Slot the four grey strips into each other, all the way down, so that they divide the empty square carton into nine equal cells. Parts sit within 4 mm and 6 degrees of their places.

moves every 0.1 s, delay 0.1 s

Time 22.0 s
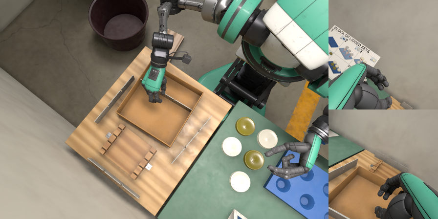C577 R492716317512596477449486415021t515529624i524565625m506565625r490540566l479539560e503708427 L574665258407536491493505600022t515472625i523436626m506435625r490460566l478461560e674706258

R479499467498506509500e487507467
R478499462498506510500e489523455
R477499457498506511500
R477500454498506512500
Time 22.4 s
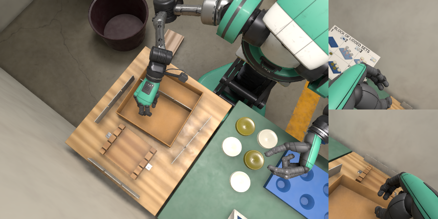C577 R483715305499597474445478419021t515529624i524565625m506565625r490540566l479539560e499711416 L574665258407536491493505600022t515472625i523436626m506435625r490460566l478461560e674706258

R477499453498506513500
R477499453498506513500
R476499453498506513500
R476500453498506513500
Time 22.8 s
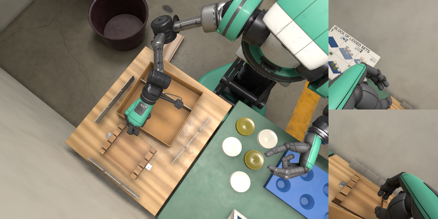C577 R472715285480594473443467425021t515529624i524565625m506565625r490540566l479539560e497717395 L574665258407536491493505600022t515472625i523436626m506435625r490460566l478461560e674706258

R476500453498506513500
R476500454499506513500
R476500453498507512500
R477500453498507512500
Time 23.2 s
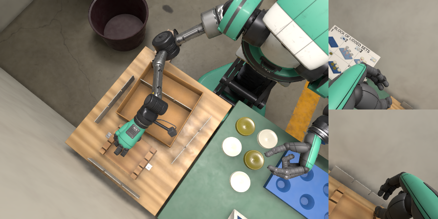C577 R460714266462589475443456430021t515529624i524565625m506565625r490540566l479539560e499717376 L574665258407536491493505600022t515472625i523436626m506435625r490460566l478461560e674706258

R478503453498506513500e514489457
R478506455498505513500m500499500
R482516464499504510500
R489528474499503507500
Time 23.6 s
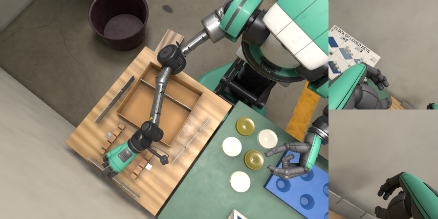C577 R449715248446581477445445437021t515529624i524565625m506565625r490540566l479539560e505713357 L574665258407536491493505600022t515472625i523436626m506435625r490460566l478461560e674706258

R495534486499502505500
R500532494
R502522498
hold
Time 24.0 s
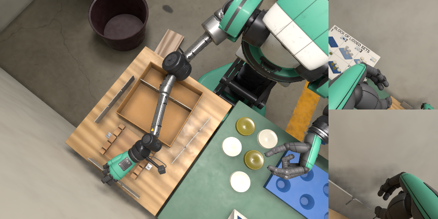C577 R447728243441578478446442438020t515529624i524565625m506564625r490540566l479539560e510714351 L574665258407536491493505600022t515472625i523436626m506435625r490460566l478461560e674706258

hold
hold
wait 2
Re495494502
Re491488504
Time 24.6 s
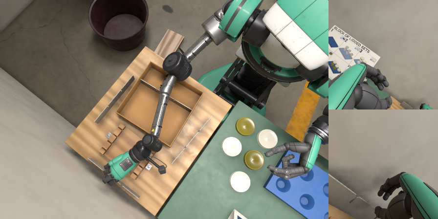C577 R447729243441578478447442438020t515529624i524565625m506564625r490540566l479539560e511715351 L574665258407536491493505600022t515472625i523436626m506435625r490460566l478461560e674706258

Re490484504
Re492483504
Re493483503
R500499500e493483502
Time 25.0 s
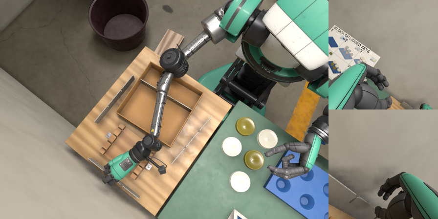C577 R447729243441578478447442438020t515529624i524565625m506564625r490540566l479539560e507709352 L574665258407536491493505600022t515472625i523436626m506435625r490460566l478461560e674706258

Re494484502
R500499500
hold
hold
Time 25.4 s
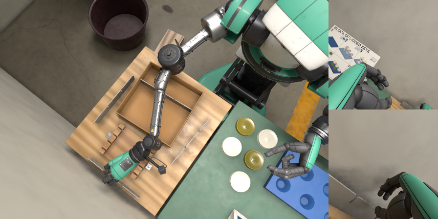C577 R447729243441578478447442438020t515529624i524565625m506564625r490540566l479539560e505704353 L574665258407536491493505600022t515472625i523436626m506435625r490460566l478461560e674706258

R500503498
R500508496500499500500
R500511496
R500512497
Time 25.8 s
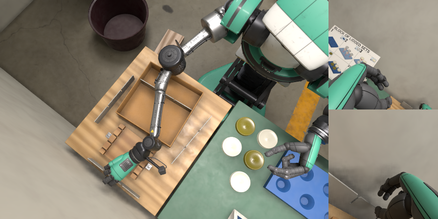C577 R447730242441578478447442438020t515529624i524565625m506564625r490540566l479539560e506704352 L574665258407536491493505600022t515472625i523436626m506435625r490460566l478461560e674706258

R500513498
R500514499
R500513501
R501512501
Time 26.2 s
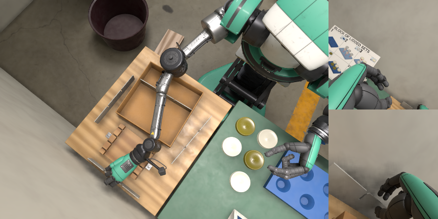C577 R447736241441578478447442438020t515529624i524565625m506564625r490540566l479539560e507706351 L574665258407536491493505600022t515472625i523436626m506435625r490460566l478461560e674706258

R500508500
R500503500
hold
Rt500503500i500498500m500498500
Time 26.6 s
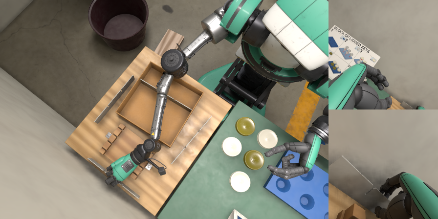C577 R447740241441578477447442438020t515529624i524565625m506564625r490540566l479539560e508708350 L574665258407536491493505600022t515472625i523436626m506435625r490460566l478461560e674706258

Rt500505500i500495500m500496500
Rt500505500m500496500
Rt500505500i500495500m500495500
Rt500505500i500495500m500495500
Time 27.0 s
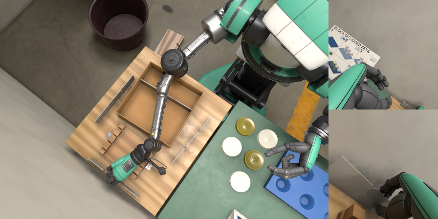C577 R447740241441578477447442438012t515533624i524560625m506560625r490540566l479539560e508708350 L574665258407536491493505600022t515472625i523436626m506435625r490460566l478461560e674706258

Rt500505500i500495500m500495500
Rt500505500i500495500m500495500
Rt500505500i500495500m500495500
Ri500495500m500495500
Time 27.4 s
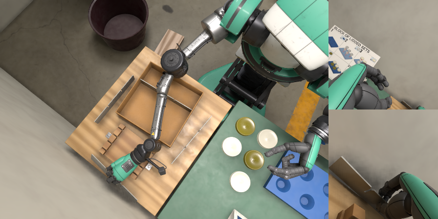C577 R447740241441578477447442438002t515538625i524555626m506555625r490540566l479539560e508708350 L574665258407536491493505600022t515472625i523436626m506435625r490460566l478461560e674706258

Rt500505498i499498499m500499499l500500499
Rt501509496i499498498m500498497r500500497l500500497
Rm500499498l501500497
Rt501510497i499495498m500495498r500500497
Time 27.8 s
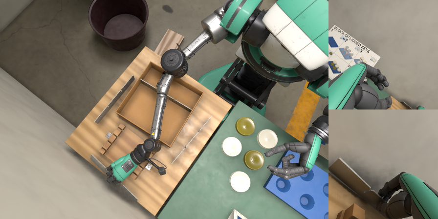C577 R447740241441578477447442438000t515540624i524554625m506554625r490540564l479539558e508708350 L574665258407536491493505600022t515472625i523436626m506435625r490460566l478461560e674706258

Ri499494499r500500497l501501497
hold
R501497501
R503486503r500500497l500500498
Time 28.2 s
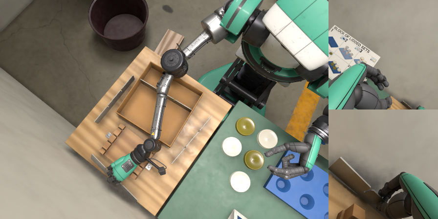C577 R447739241441578477447442438000t515539625i524553626m506553625r490540561l479540555e508708350 L574665258407536491493505600022t515472625i523436626m506435625r490460566l478461560e674706258

R504474506e490489510
R506465509e488485513
R507462510r499501499l500501499
R507461510
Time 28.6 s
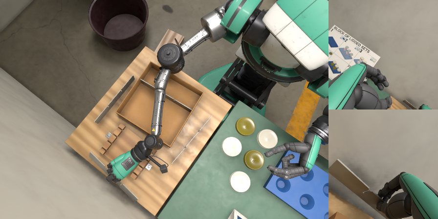C577 R449728244441578477447442438000t515539625i524553626m506554625r490540559l479540553e504704354 L574665258407536491493505600022t515472625i523436626m506435625r490460566l478461560e674706258

R508462511501500500500
R512466518502499499500r500501499
R516471526504498497500
R520481536506497495500e484489532
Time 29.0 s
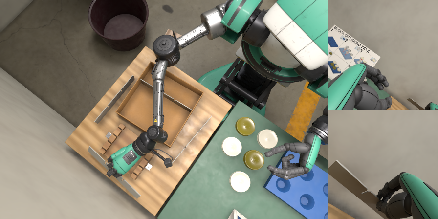C577 R454712252443579479447445436000t515539625i524553626m506554625r490541558l479541552e499699363 L574665258407536491493505600022t515472625i523436626m506435625r490460566l478461560e674706258

R524491542508497494500e485491537
R525497545509497493500e488494538
R526498546509496492500e491495536
R526499546509496492500e493494535
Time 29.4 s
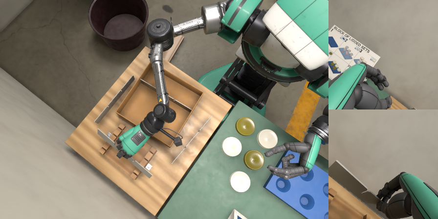C577 R463710268450585484446455429000t515539625i524553626m506554625r490542558l479541552e494696375 L574665258407536491493505600022t515472625i523436626m506435625r490460566l478461560e674706258

R526500546510497493500e495494533
R526499545510497493500e496493533
R526499545509496492500
R525499545509496492500
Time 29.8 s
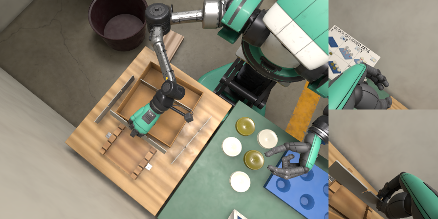C577 R475710287459591493447470421000t515539625i524553626m506554625r490542558l479541552e492694390 L574665258407536491493505600022t515472625i523436626m506435625r490460566l478461560e674706258

R525499544509497493500
R523507540509497493500
R519516534508497494500
R512521521
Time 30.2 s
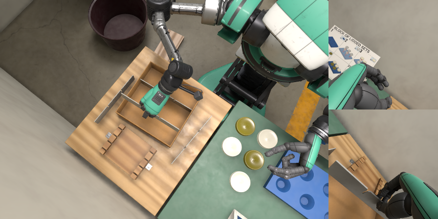C577 R485711305468595502449485415000t515539625i524553626m506554625r490542558l479541552e492692403 L574665258407536491493505600022t515472625i523436626m506435625r490460566l478461560e674706258

R505521509502500498500
R501514501
R500505500
Rt502509497r500501500
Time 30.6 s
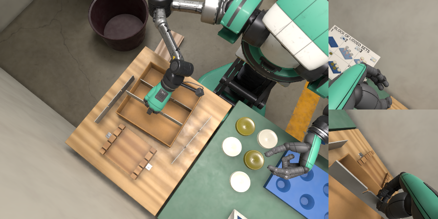C577 R488718309470595505449488415000t515539625i524553626m506554625r490542558l479541552e493693409 L574665258407536491493505600022t515472625i523436626m506435625r490460566l478461560e674706258

hold
R499500500
R498503500500501498500
R498505500500501496500
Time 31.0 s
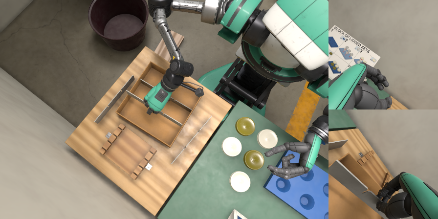C577 R487719309470595505449489415000t515539625i524553626m506553625r490542558l479541552e493693409 L574665258407536491493505600022t515472625i523436626m506435625r490460566l478461560e674706258

R498506500500501497500
R499506500
R500511500
R501516500
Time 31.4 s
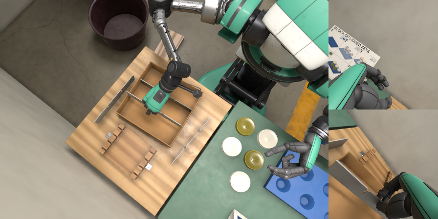C577 R487722309474596505447490415000t515539625i524553626m506553625r490542558l479541552e494694409 L574665258407536491493505600022t515472625i523436626m506435625r490460566l478461560e674706258

R501522500
R500524500e501502504
R500522500
R500516500
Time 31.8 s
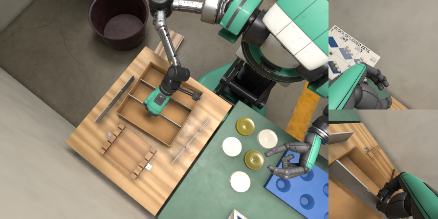C577 R487731309474596506448491415000t515539625i524553626m506553625r490542558l479541552e494695411 L574665258407536491493505600022t515472625i523436626m506435625r490460566l478461560e674706258

R500512500
R500508500
R500504501
hold
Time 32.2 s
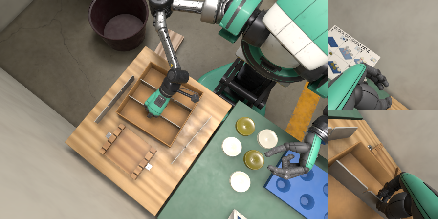C577 R487736309474596505448490415000t515539625i524553626m506553625r490542558l479541552e494696411 L574665258407536491493505600022t515472625i523436626m506435625r490460566l478461560e674706258

hold
R500501500
Rt502507498i499496498m500497499
Rt501502500i500499500m500499500
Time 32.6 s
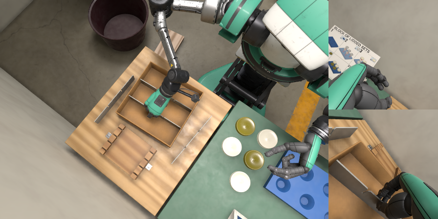C577 R487736309474596505448490415000t515539625i524553626m506553625r490542558l479541552e494696411 L574665258407536491493505600022t515472625i523436626m506435625r490460566l478461560e674706258

Rt500499500i500501500m500501500
Rt500499500i500501500m500501500
Rt500498500i500502500m500502500
Rt500498500i500503500m500503500
Rt500495500i500507500m500506500r500499501l500500501
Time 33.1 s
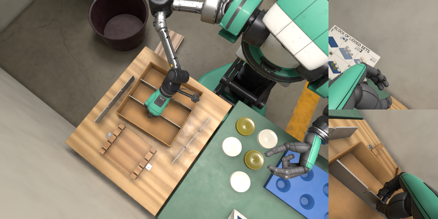C577 R487736309474596505448491415002t515537625i524555626m507555626r490542558l479541552e494696411 L574665258407536491493505600022t515472625i523436626m506435625r490460566l478461560e674706258

Rt500491500i499510500m500509500r500500502l500498503
Rt500493500r500497504l500499505
Rr500497504
Rr500498504l500500503
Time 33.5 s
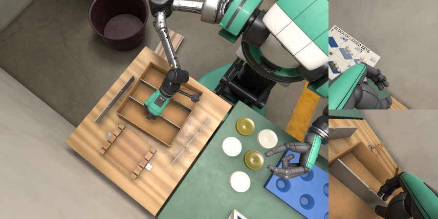C577 R487736309474596505448491415019t515530625i524564626m507563626r490541560l478539555e494696411 L574665258407536491493505600022t515472625i523436626m506435625r490460566l478461560e674706258

hold
Rr500500502l500500502
Ri500499499r500500502
Rl501500501
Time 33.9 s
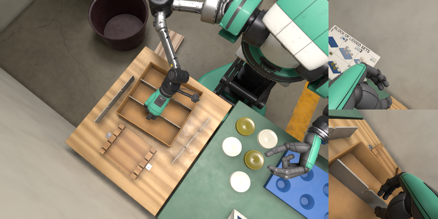C577 R487736309474596505448490415021t515529625i524565626m507565626r490539564l478539558e494696411 L574665258407536491493505600022t515472625i523436626m506435625r490460566l478461560e674706258

Rr500501501
Rr500501501
hold
hold
